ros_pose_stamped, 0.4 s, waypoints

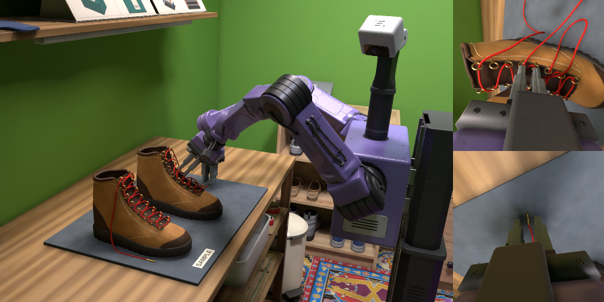R 585 -117 34, 0 0 -100, -97 24 0, 22. L 591 75 146, 66 2 -75, -75 -2 -66, 12. Base. Camera 58 1267 671, 30 -89 -34, -94 -33 4
right_pose: {position: {x: 0.5846, y: -0.1172, z: 0.0340}, orientation: {x: -0.617, y: 0.787, z: 0.001, w: 0.000}}
right_gripper: {position: 0.0220}
left_pose: {position: {x: 0.5912, y: 0.0749, z: 0.1460}, orientation: {x: -0.672, y: 0.651, z: -0.245, w: 0.252}}
left_gripper: {position: 0.0121}
base: {forward: 0.0000, left: 0.0000, turn_left: 0.000}

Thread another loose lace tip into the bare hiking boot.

right_pose: {position: {x: 0.5886, y: -0.1036, z: 0.0219}, orientation: {x: -0.602, y: 0.798, z: -0.003, w: -0.001}}
left_pose: {position: {x: 0.5914, y: 0.0760, z: 0.1458}, orientation: {x: -0.672, y: 0.651, z: -0.245, w: 0.252}}
base: {forward: 0.0000, left: 0.0000, turn_left: -0.001}
